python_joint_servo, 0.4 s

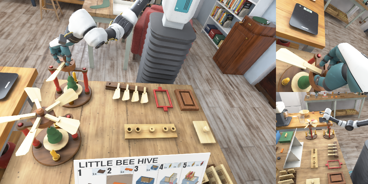R joints 49 28 59 -19 -103 78, 513 -575 255, 6 -1 -100, -23 -97 0, 13, tips 15 27 124, 15 67 125, 6 44 74, -10 40 66, -22 39 59. Torso joints 395. Base. Camera 1049 -298 714, -67 11 -74, -2 99 17
arm.servo_j([0.864, 0.486, 1.036, -0.328, -1.791, 1.367])
arm.gripper.move(0.013)
arm.move_thumb(0.015, 0.027, 0.124)
arm.move_index(0.015, 0.067, 0.125)
arm.move_middle(0.006, 0.044, 0.074)
arm.move_ring(-0.010, 0.040, 0.066)
arm.move_little(-0.022, 0.039, 0.059)
torso.move(0.395)
base.move(0.000, 0.000, 0.000)

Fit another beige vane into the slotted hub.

arm.servo_j([0.938, 0.495, 1.054, -0.354, -1.857, 1.305])
arm.gripper.move(0.024)
arm.move_thumb(0.015, 0.020, 0.124)
arm.move_index(0.015, 0.074, 0.125)
arm.move_little(-0.021, 0.039, 0.059)
